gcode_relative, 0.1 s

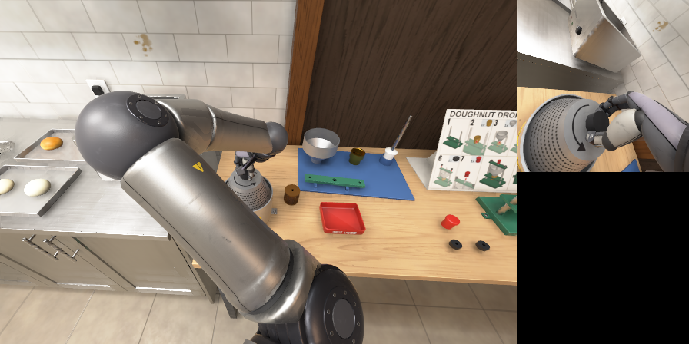R 344 -449 190, 0 1 -100, 91 -42 -1, 29, tips 12 17 104, 20 59 106, 5 59 105, -8 36 47. Base. Head -61 45. Camera 89 -74 646, 35 -62 -71, -87 -49 0

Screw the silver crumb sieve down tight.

G91 G1 X-0.3 Y0.1 Z0.3 A-0.1 B-0.1 C-6.4 S14.5
M100 (thumb) -2.0 -6.4 2.0
M100 (index) 0.5 3.1 1.0
M100 (middle) 1.0 3.1 1.8
